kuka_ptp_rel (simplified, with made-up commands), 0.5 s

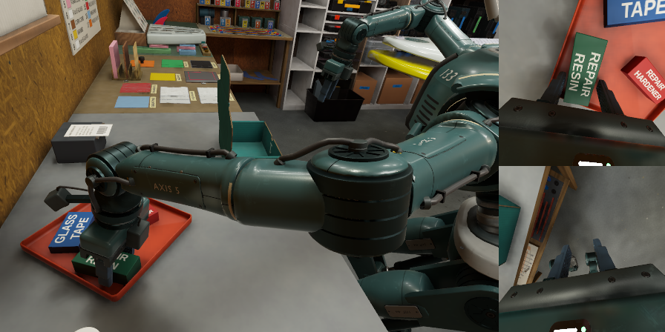R joints 121 43 -114 115 101 -74 68, 435 -157 150, 17 3 -98, 0 -100 -3, 40. L joints 108 77 -124 71 96 -66 16, 453 605 23, 15 8 -99, 40 -91 -1, 56. Torso joints 255. Base. Camera 101 758 460, 46 -70 -54, -80 -59 9

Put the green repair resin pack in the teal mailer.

L: GRIP(38.5)
